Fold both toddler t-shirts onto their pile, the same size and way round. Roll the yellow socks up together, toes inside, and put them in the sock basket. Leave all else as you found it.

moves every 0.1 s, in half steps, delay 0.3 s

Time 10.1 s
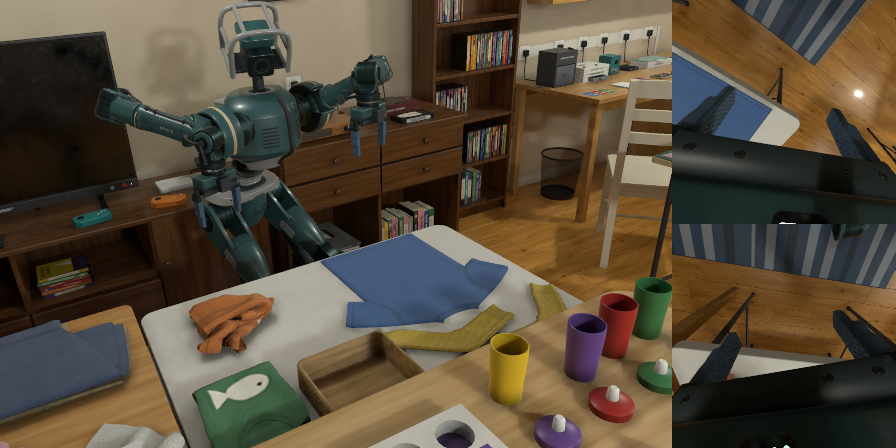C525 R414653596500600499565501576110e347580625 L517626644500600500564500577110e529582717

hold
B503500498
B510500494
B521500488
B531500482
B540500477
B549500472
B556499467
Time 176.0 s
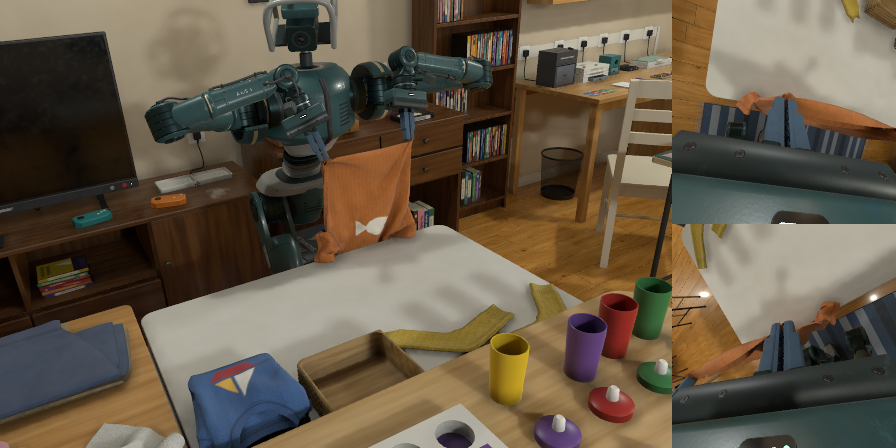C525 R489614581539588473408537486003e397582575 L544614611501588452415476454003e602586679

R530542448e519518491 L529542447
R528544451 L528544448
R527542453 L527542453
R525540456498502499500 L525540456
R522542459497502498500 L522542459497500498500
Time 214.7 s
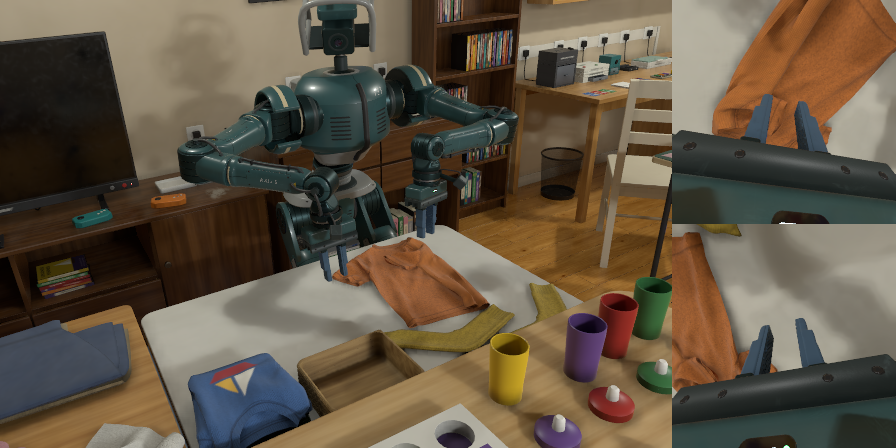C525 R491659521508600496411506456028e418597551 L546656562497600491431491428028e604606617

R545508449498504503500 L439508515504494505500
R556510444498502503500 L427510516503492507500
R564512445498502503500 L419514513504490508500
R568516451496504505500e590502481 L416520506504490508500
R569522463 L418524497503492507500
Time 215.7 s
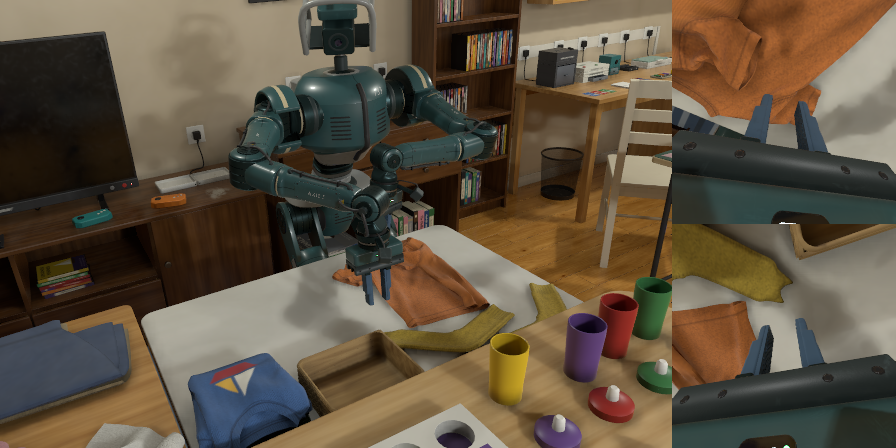C525 R519666502503600495409500459028e454601543 L512664563489599495442489419028e583613606

R558532520498500499500 L457532481
R544524517 L467526484
R525514510 L481514491
R508504503 L494506498
hold
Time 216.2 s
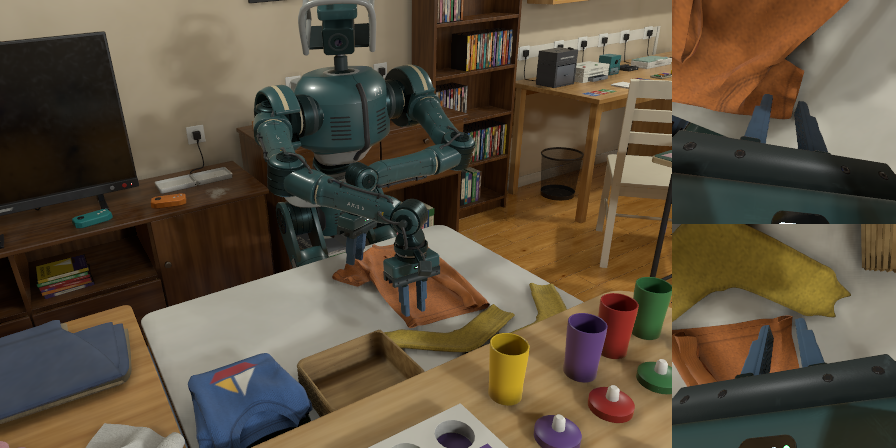C525 R535674505503600494409500459028e470607546 L500672559488599494443488418028e569617602

R500500500
hold
R499504502 L499502502501500498500
R495506504500502500500 L498506503502498497500
R492510504500504500500 L496512505502498494500
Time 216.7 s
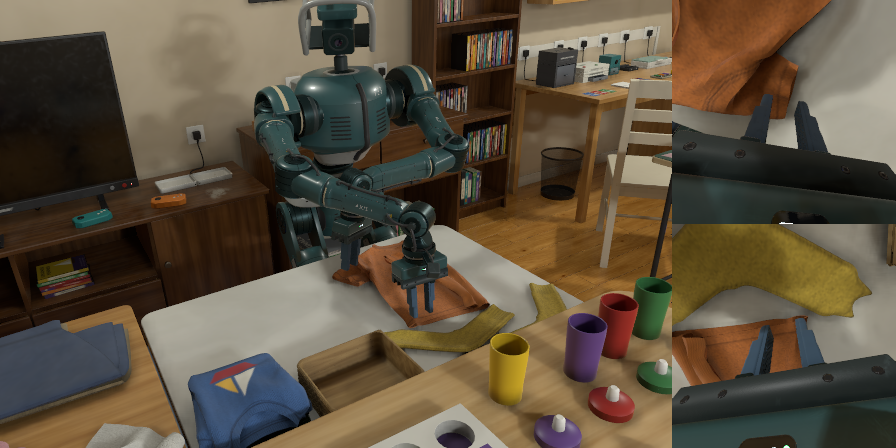C525 R537676506503600494409500459028e471607547 L498673558488599494443488418028e569617602

R492512504502504501500e496498499 L496514505503500492500
R493512507502504501500 L495516506503500492500
R493512507500504500500 L495516506503500492500
R491512509503504500500 L495516506503500492500
R491512506503504500496 L496514505505500494500
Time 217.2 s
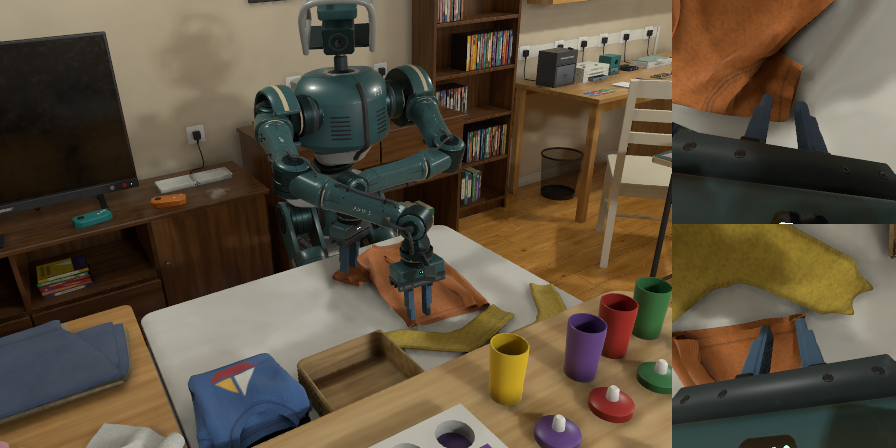C525 R535678507503600494407500462028e470607546 L497677560494600496444494418028e565617602

R494510505 L496512505505500494500
R495508504500502500500 L498510503502500494500
R496504502
hold
L500500500500500500497
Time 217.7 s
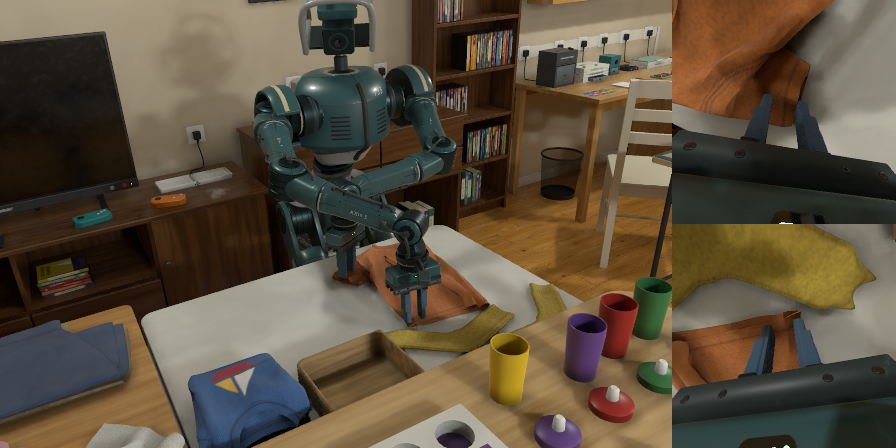C525 R533681509503600495406501465024e467609546 L497680561500600499443499418028e560618601

L499500502500500500509
hold
L500500500
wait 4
R500502500 L500502500
R500506500 L500506500
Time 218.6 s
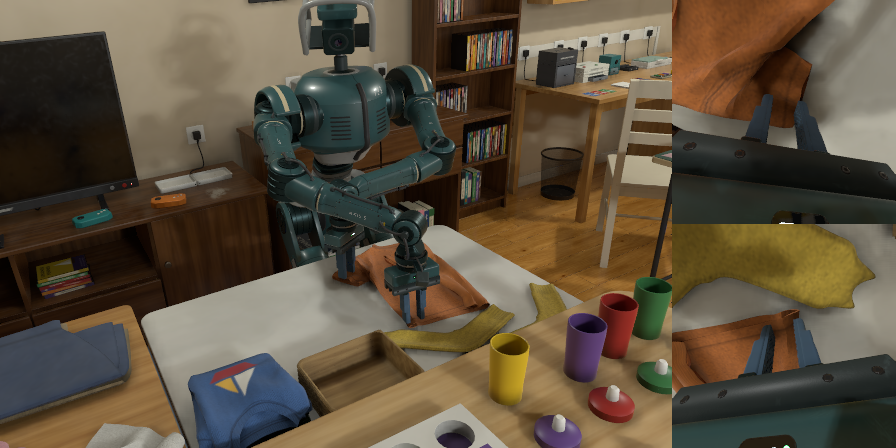C525 R533681509503600495406501465024e467609546 L497680561500600499443499418027e560618601

R500508500 L500506500
R501508498 L500506500
R501506498 L500506500
R500506500 L500506500
R500506500 L500506500
R500508500 L500506500
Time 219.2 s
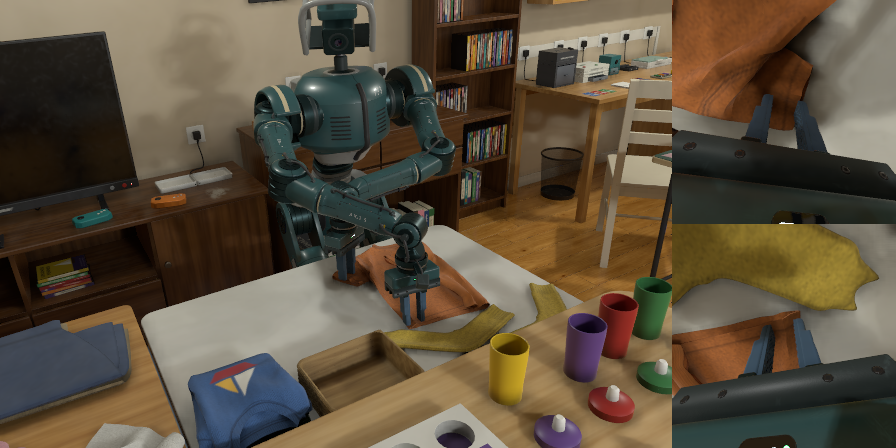C525 R533683509503600495406501465024e467610546 L497682561500600499443499418027e560619601

L500506500
L500506500
hold
L500504500
hold
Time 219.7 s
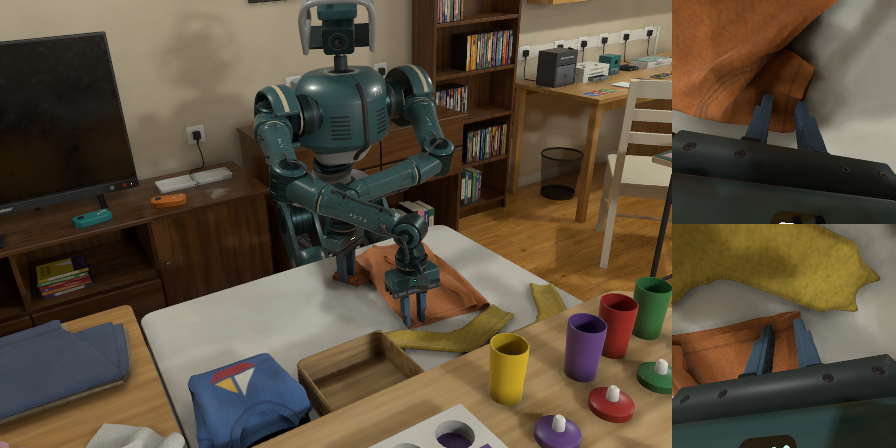C525 R533683508503600495406501465024e468610546 L497683561500600499443499418027e560619602

hold
R502508501500500500495 L502504501502500501493
R503508502 L503506502
R505508504502500501493 L504506505500500500490
R505508504 L504506505
R503508502500502500496 L506506505501500498495
R505508504 L506506505
R503508502500500500495 L506506505500500500495
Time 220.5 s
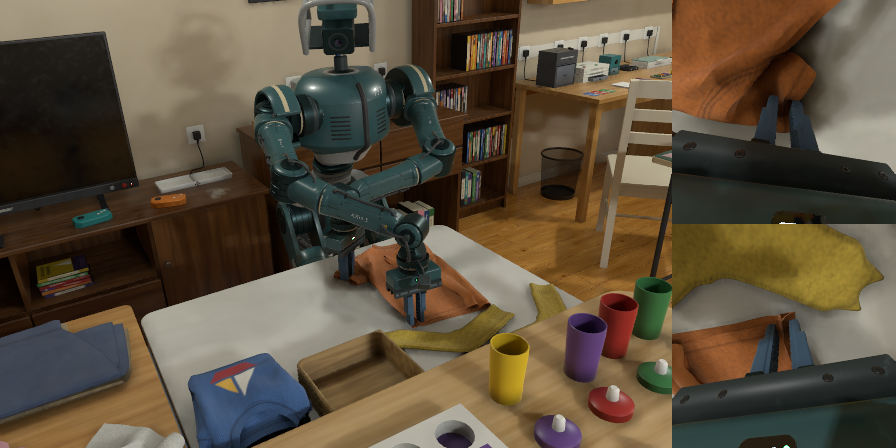C525 R534683509503600495406501465014e469610547 L497683562499600499443499418015e561619602

R506508502502500501495 L507506507500500500495
R503508502
R503508502
L503508502
hold
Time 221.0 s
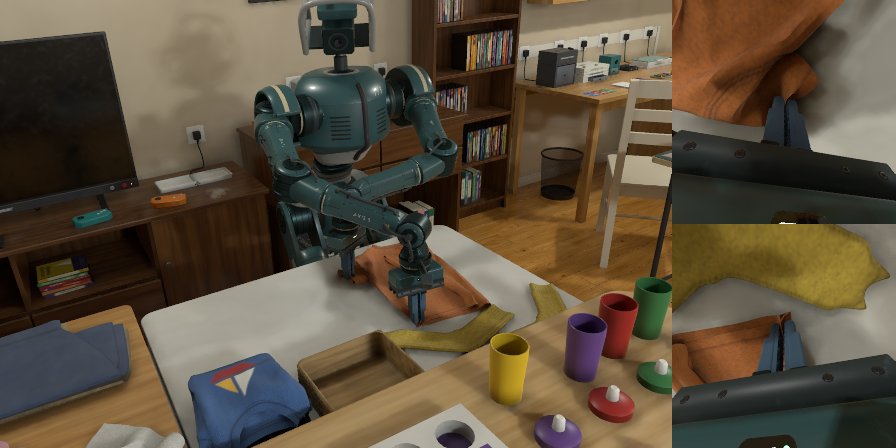C525 R535683509503600495406501466004e470610547 L498683563499600499443499418003e562620602

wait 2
R499506502496498502500 L503498500502502501500
R499502502495498504500 L504486501502506501500
R502498501494500505500 L504474501499510504500
R502494501492500504500 L504466501497514508500
R502490501491500506500 L509460501496516509500
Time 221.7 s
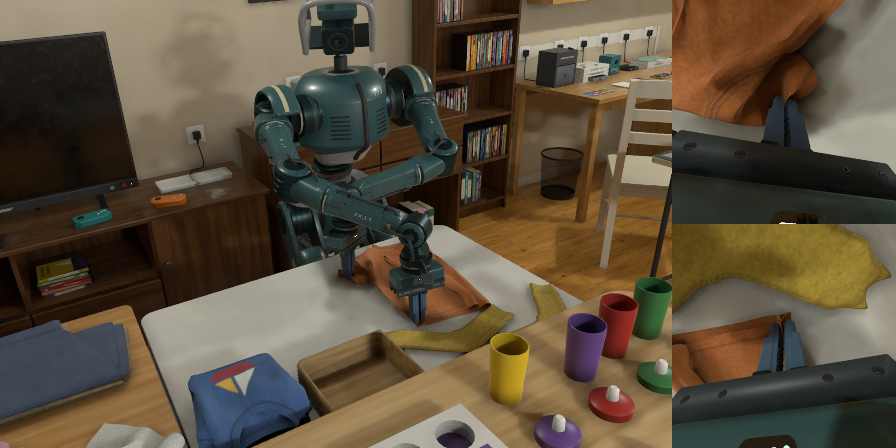C525 R535683509502600494406499465004e470610547 L498682563499600499442499418003e563619602

R503488500490500507500 L512458504493516510500
R506486502488498506500 L518456506492518511500
R508486503487498508500 L525456510492520511500
R508486503487500508500 L531456512492520511500
R511488505487500508500 L535460516490522510500
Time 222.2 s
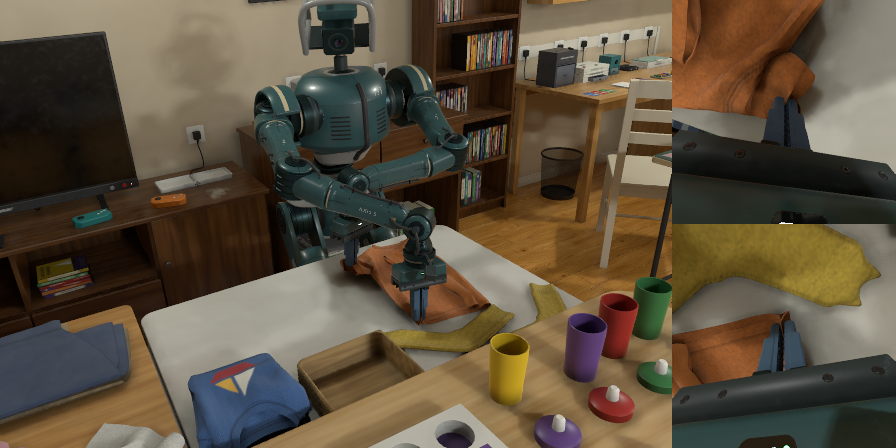C525 R536680510497599486407492465004e471608547 L500673564491599495432491427003e573615603

R511490505486498509500 L540464519489522512500
R514490505486498509500 L544470522489522512500
R515492506486498509500 L548478522487522511500
R515496506486498509500 L550486524487522511500
R515500506486498509500 L550494524487522511500
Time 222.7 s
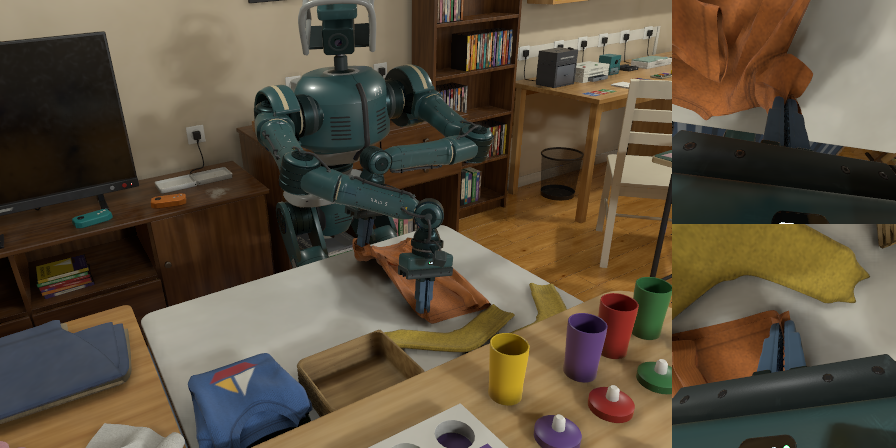C525 R539677511489596473408480465004e476605548 L510661568479597489421476444003e590613609

R514502508487498508500 L550502524486520509500
R514504508487496508500 L548510522486520509500
R513504507486496509500 L545518523487522508500
R511508505487498511500 L544524522484520508500
R512510504487498508500 L540530519484520508500
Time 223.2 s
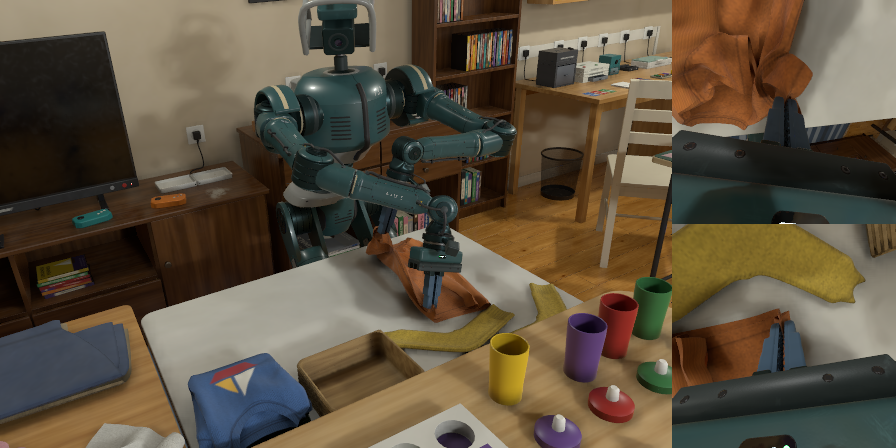C525 R543676513482590459412467467004e483605550 L524660575465592481414461467003e608615624

R509510504487496508500 L534534515484520508500
R508510503489496509500 L526536512485518507500
R506512502489496509500 L521538508485516507500
R504512501490496507500 L517540507485516507500
R503510500491496506500 L512538504486514505500
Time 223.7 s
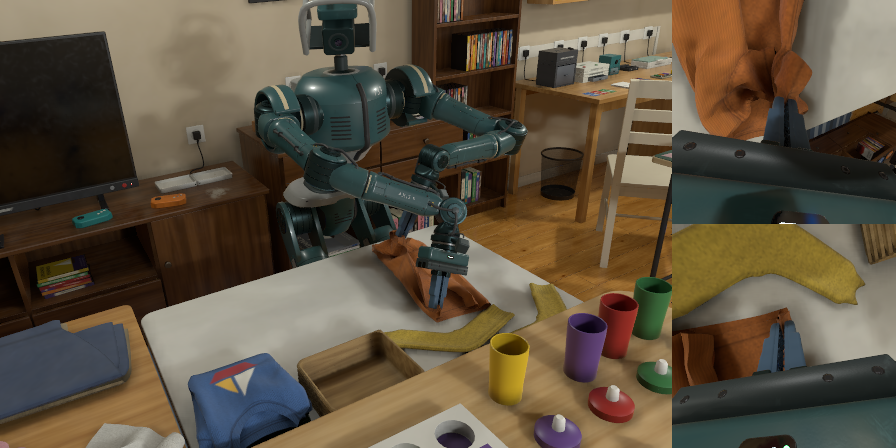C525 R546679514476582449416456469004e490607554 L534668579455586476414451489003e618621641

R503508500491498506500 L506532502489512505500
R500508500492498504500 L503524500490508503500
R500508500495498504500 L501518498493506503500
R498510499 L501510498
hold
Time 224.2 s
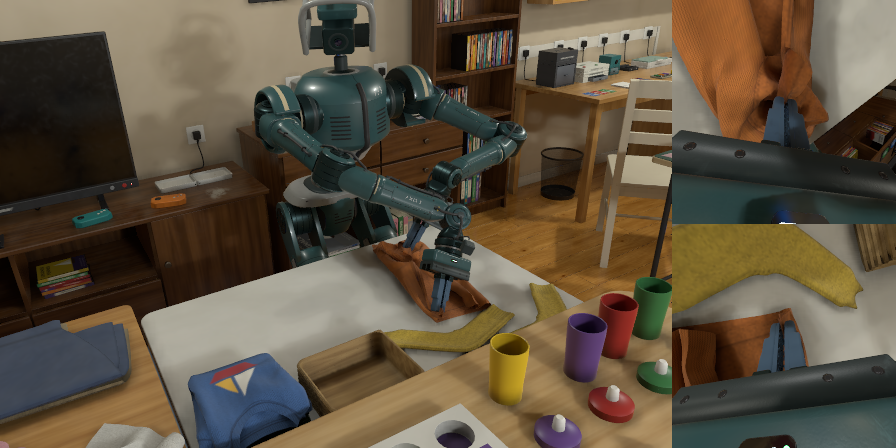C525 R547680514473576441419449471004e494609557 L537676580448581472416447505003e619625648

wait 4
L500500497
hold
hold
hold
R497506498503500500500 L491492496503498500500
R497504498504502498500 L483482493506494499500
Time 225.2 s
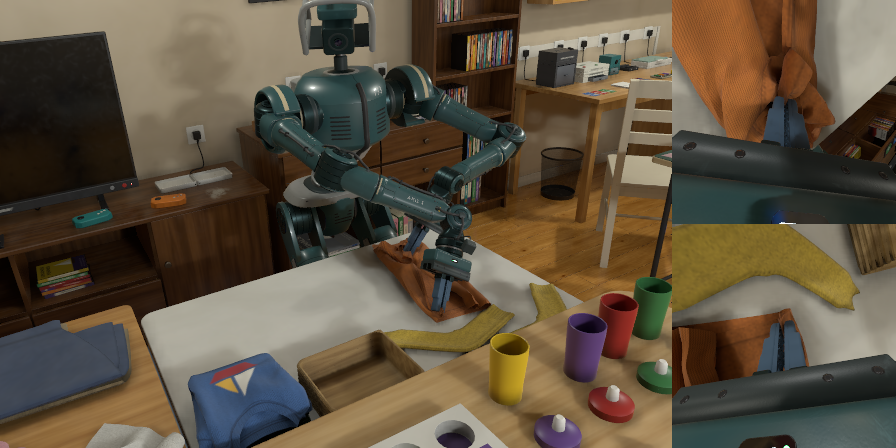C525 R547680514472575440420447471004e494609557 L537678580447579471416446507003e619626649

R492500497505502496500 L478476489507492497500
R491498496507502497500 L475476490507492497500
R492496494 L471476489508490499500
R492494497504502498500 L471478489508490499500
R491494496505502496500 L469480488510490497500e480490456
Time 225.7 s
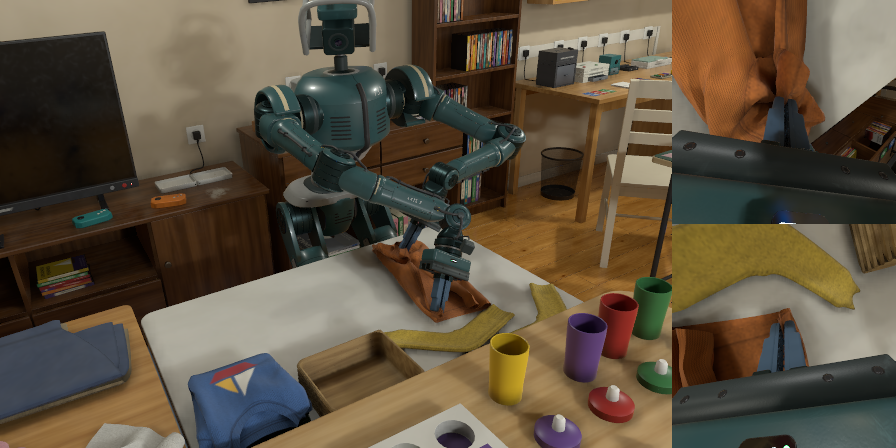C525 R546680513473577442419449471004e492609556 L533673578449582472415447501003e617625643

R487494493505502496500e485486489 L465484487511488495500e474490451
R486496492508502496500 L457488484512486494500e464492444
R483496493509502494500 L451490482514482491500
R480500490510504493500 L447492481517480490500
R478498489511504491500 L447492481518480489500
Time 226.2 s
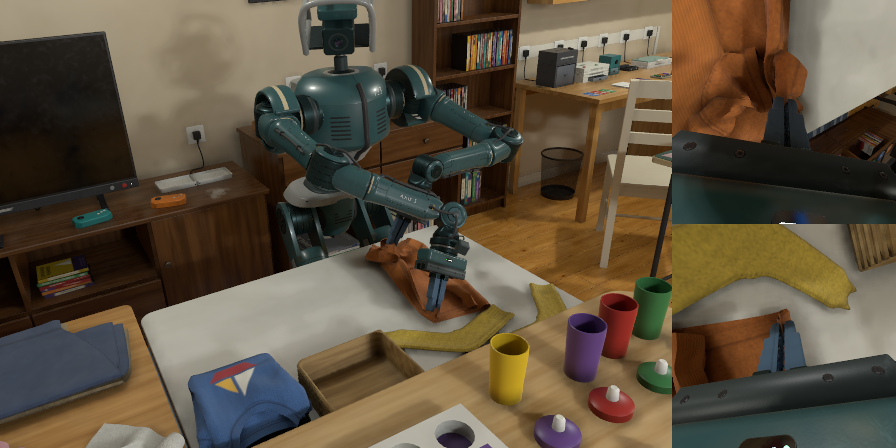C525 R542678512474581448417454469004e489606553 L522668574456586476414452484003e610623631

R481498491511502491500 L458494487517480487500
R486500495510502493500 L471496492514484491500
R496500499502500497500 L491500499504494498500
R503502502495500504500 L509502504494508505500
R509502504493498507500 L525506510487514511500
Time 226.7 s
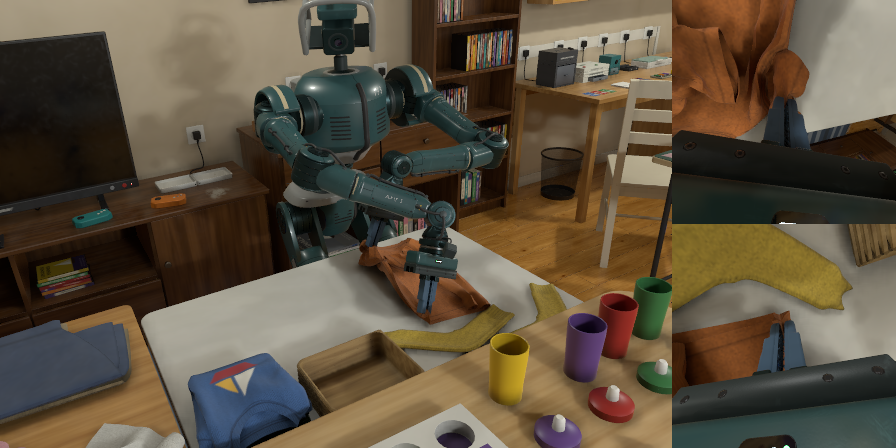C525 R538678510479587456413463468004e480605549 L511667571468593483414464464003e596621616

R511502505493498507500 L532508514486514512500
R511502505491498506500 L534510515486514509500
R511502505491498506500 L533512516486514509500
R509504504494498505500 L529514514489514509500
R508504503494498505500 L526514512490512507500
